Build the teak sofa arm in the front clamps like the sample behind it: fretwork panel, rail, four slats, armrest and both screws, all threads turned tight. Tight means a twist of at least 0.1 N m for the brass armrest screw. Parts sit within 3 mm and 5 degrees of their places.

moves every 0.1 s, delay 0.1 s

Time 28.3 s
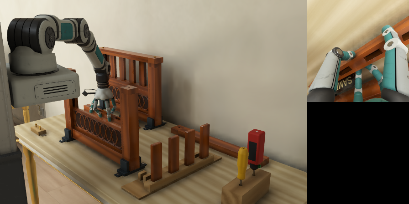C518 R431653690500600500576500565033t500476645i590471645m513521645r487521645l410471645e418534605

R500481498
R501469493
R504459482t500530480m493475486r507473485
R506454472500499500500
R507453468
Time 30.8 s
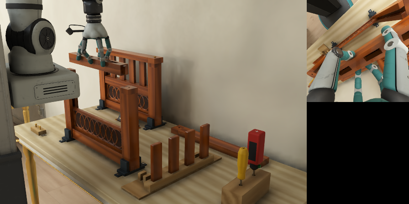C518 R439562594500600501574499567033t500475646i589471645m513520645r486520645l411471645e404442516

R501514480m500475488r501472486
R501516492
R501511498
R500504499
Rt500531479m501475488r500472486
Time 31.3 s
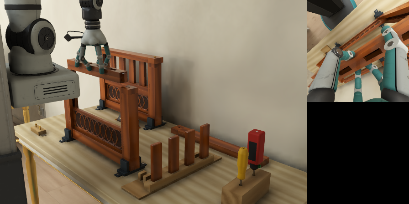C518 R440568589500600500574500567033t500475646i589471645m514520645r486520645l411471645e404442517

hold
hold
Rm502475489
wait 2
R500499499m503475489r499472486
R501500499
R501500499
hold
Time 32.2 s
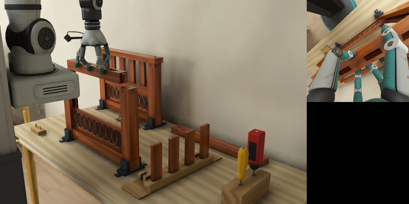C518 R440569589500600500574500567033t500475646i589471645m514520645r486520645l411471645e405442518

Rm504475489r498472486
hold
R500499499
R500502499500499501500
R500506498
R501507499500500501500m505475490r497472487
R501505499
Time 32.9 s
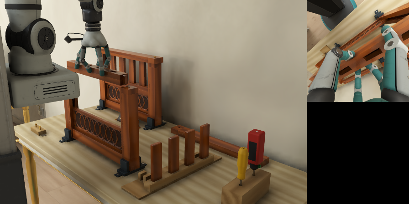C518 R440571588499600500573501568033t500475646i589471645m514520645r486520645l411471645e406442520

R501503500
R501502499
R500501498
R498501497
R499501498
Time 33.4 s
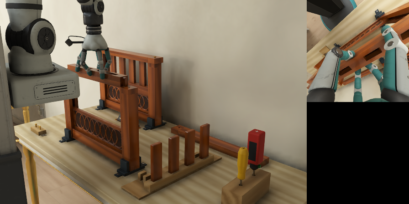C518 R440573589499600500574501568033t500475646i589471645m514520646r486520645l411470645e406442521

R500502499
R500503499m506474489r496472487
R500503499
hold
hold
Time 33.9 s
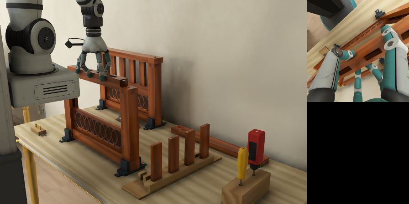C518 R440575589499600500574501568033t500474646i589471645m514520645r486519645l411470645e407442523

hold
R501507499500500501500
R501517499
R500524499501500501500
R500528499
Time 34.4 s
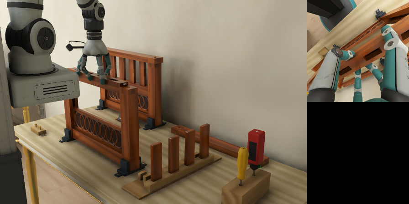C518 R440581589498600500574502568033t500474646i589471645m514520645r486519645l411470645e411443529

R500531498
R500532498
R500532499
R500531499
R500530499
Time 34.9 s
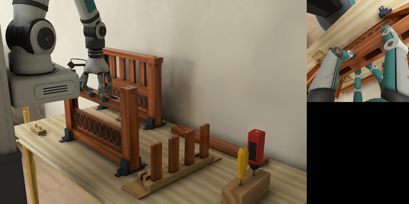C518 R440599589497600500574502567033t500474646i589471645m514519645r486519645l411470645e420448546

R500529499
R500522499
R500514499
R500509498m507474489r496473488
R500507498
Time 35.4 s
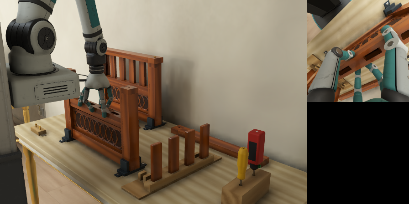C518 R440612589498600500574502568033t500474646i589470645m514519645r486519645l411470645e426454558

R499503499
R499500499
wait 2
Rt500518491m499488495r502488495
Rt500501500m500499500r500499500l500501500
Rt500499500m501500500r499500500l500500501
Rm501500500r499500500l500499500
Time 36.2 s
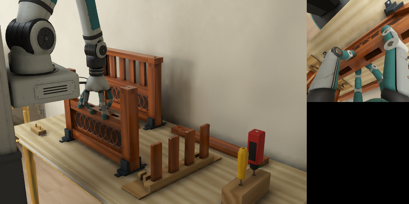C518 R440613589498600501574501568035t500472646i589470645m514521646r487521646l410470645e426455558

Rt500500499m502500500r498500500l501500500
Rt500500499m502500500r498500500l500500499
Rt500496500m504503500r496503500l500501500
R500499499t500496500m504503500
Rr497503500
Rt500500499m501501500r499501500
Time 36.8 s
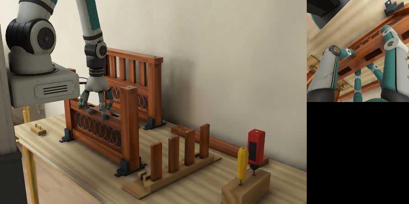C518 R440614589498600501574501568045t500468646i590471644m518524646r483524646l410470644e426455558

Rt500501500
hold
R500497499t500499501i523493485m499500501r500500501l477494485
R500489499t500503501m497498501r502498501
R500478498500501500500t500506501
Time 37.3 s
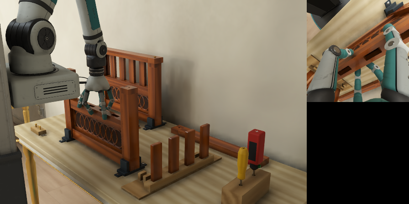C518 R440612589498600501574501568045t500468646i605466636m518524647r482524646l395466636e425453557

R501465496500506500500t500507500m497496500r503496500
R504455493500511500500t500506500m497495500r503496500
R509452487500514500500t500505500m497495500r503496500
R513454482500515500500t500504499m498497499r502498499
R518459477499516500500t500512494i498501502m494492495r506492495l502500502
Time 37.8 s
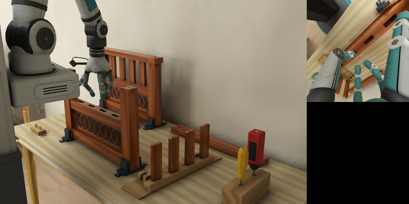C518 R443589584498600502586501551030t500478647i612464630m514518647r486519647l388464630e414443532

R522464473499517500500t500502499i500500499m499499499r501499499l500500499
R525470469499517499500t500498501i501500499m500501501r500500501
R527476466499517499500
R529481463499517500500
R531484461499517500500l499500500
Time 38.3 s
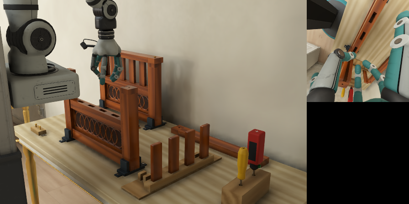C518 R457573567499600502598501521027t500478646i613464629m512518646r487518646l388464629e403442516

R533487460499516500500l500500501
R533490459499515500500l500500501
R534494459499514499500
R534497458499514499500
R534501458499516499500
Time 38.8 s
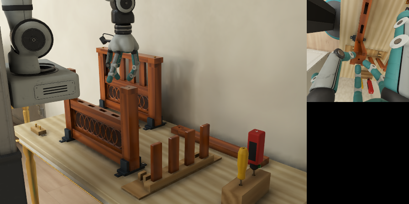C518 R475568545499600502600501493028t500478646i613464629m512518647r487518646l387464630e402442516

R533506459499517500500
R532512462499517500500l500500499
R530518465499517499500
R526525468499518499500
R522531472499518499500l496499496
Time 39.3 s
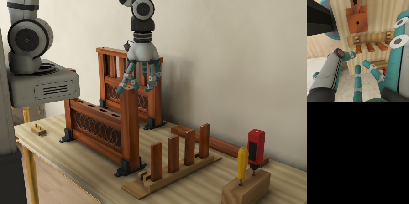C518 R492576526499600502592501461028t500478646i613464629m512518647r487518646l391465632e419443518

R519538477499518500500l496499496
R515543481499518500500
R511548486499517499500l496498496
R507550490499515499500
R504546494499513499500
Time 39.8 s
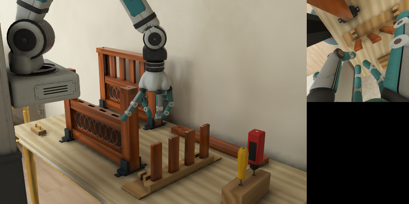C518 R499599517499600501574501433028t500478646i613464629m512518647r487518646l388464630e444451517

R501538498499510499500l499500498
R499528499500506499500
R499518500
R499508500500500500500l497499497
Rl496499496
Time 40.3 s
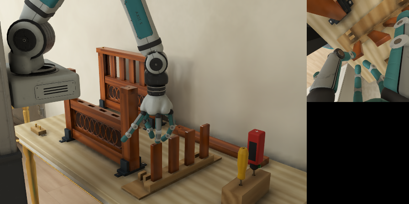C518 R500613516500600500567500426028t500478646i613464629m512518647r487518646l391465632e456458516

Rl496499496
Rl496499496
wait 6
R498508500
R498515499t500501500m499498500r501499500l498499498
R499517499t500504500m498496500r502496500
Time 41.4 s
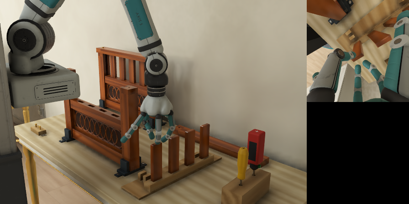C518 R499616516500600500567500426028t500478646i613464629m512518647r487518646l389464631e459461516

R500514499m497496500
R499507500t500504500m497496500r503496500
Rt500504500m497496500r503496500
Rt500504500m497496500r503496500
Rt500504500m497495500r503496500
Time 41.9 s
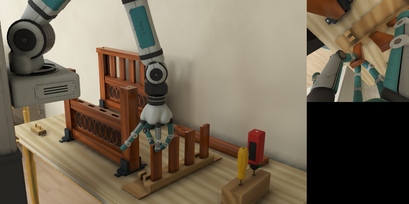C518 R500620516500600500567500426016t500484646i613464629m509513647r490513647l388464630e462463516

Rt500499500m497495500r503495500
R499500499t500506496i499500501m496495496r504495496l499500499
Rt500519488i495501504m490486489r510487490l502500501
Rt500530478i494502505m485480481r514480482l505501504
Rt500531476i494502505m485478479r515478480l507502505
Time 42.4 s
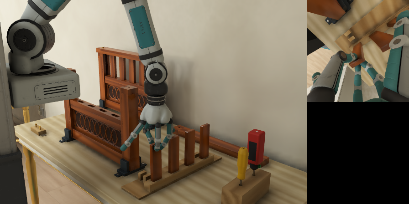C518 R500621516500600500567500426010t500485646i611464631m506510646r493510646l391465632e462463516

Rt500530477i494502505m485477480l505502504
R499497500i494502505m486477480r514478481l503501502
R499488500i494502505l501500501
R499477500i494502504
R499463500500497500500i494502504m487477480l499500499
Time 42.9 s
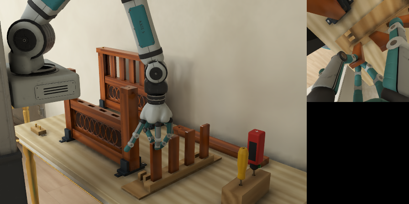C518 R500617516500600500567500426008t500487645i602467638m506510646r494510645l402468641e458460516

R499452501500493500500i494502504
R498448505500489500500i494502504m487476480r513478481
R497448509500486500500
R497449515500484500500
R496452522500483500500
